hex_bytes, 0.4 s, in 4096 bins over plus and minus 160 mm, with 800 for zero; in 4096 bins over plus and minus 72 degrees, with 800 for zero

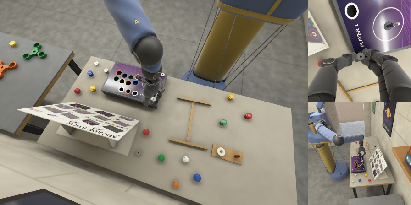R -12 682 314, 0 100 0, 62 0 79, 13, tips 0 -18 176, 15 17 178, -15 16 178. Base. Camera 765, -1 92 40, 100 1 0

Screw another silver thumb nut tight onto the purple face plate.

818805806802805C99FF68008008008008008008007EF7FB800800800
